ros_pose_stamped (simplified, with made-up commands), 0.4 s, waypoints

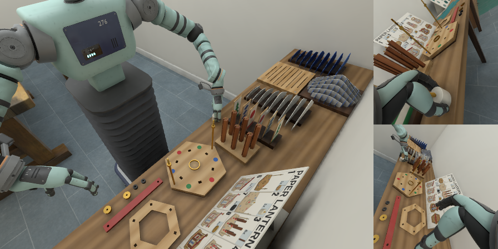R 459 -316 293, 0 0 -100, 64 77 0, 81, tips 13 -10 103, 18 89 104, 3 90 105. L 393 296 22, 0 0 -100, -77 64 0, 32, tips 13 -15 105, 18 -59 106, 4 -59 105. Base. Camera 785 -234 689, -51 44 -74, 70 71 -7
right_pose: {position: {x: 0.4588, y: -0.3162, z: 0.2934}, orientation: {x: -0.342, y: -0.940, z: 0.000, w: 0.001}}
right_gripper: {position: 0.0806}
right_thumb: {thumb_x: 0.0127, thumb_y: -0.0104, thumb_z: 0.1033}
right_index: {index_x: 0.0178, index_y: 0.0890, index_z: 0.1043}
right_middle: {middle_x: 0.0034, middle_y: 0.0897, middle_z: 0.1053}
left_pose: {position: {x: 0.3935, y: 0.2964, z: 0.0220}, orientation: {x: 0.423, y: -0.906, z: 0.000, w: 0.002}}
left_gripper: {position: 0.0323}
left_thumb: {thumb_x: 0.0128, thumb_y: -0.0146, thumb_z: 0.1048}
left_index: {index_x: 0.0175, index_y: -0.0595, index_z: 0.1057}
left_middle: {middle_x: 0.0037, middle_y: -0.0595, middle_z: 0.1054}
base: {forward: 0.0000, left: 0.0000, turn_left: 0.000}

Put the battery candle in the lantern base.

right_pose: {position: {x: 0.4589, y: -0.3161, z: 0.2934}, orientation: {x: -0.342, y: -0.940, z: 0.000, w: 0.001}}
right_thumb: {thumb_x: 0.0126, thumb_y: -0.0103, thumb_z: 0.1033}
right_middle: {middle_x: 0.0034, middle_y: 0.0896, middle_z: 0.1053}
left_pose: {position: {x: 0.3970, y: 0.2617, z: 0.0416}, orientation: {x: 0.431, y: -0.902, z: -0.001, w: 0.002}}
left_gripper: {position: 0.0171}
left_thumb: {thumb_x: 0.0129, thumb_y: -0.0241, thumb_z: 0.1037}
left_index: {index_x: 0.0171, index_y: -0.0538, index_z: 0.1044}
left_middle: {middle_x: 0.0038, middle_y: -0.0559, middle_z: 0.1044}
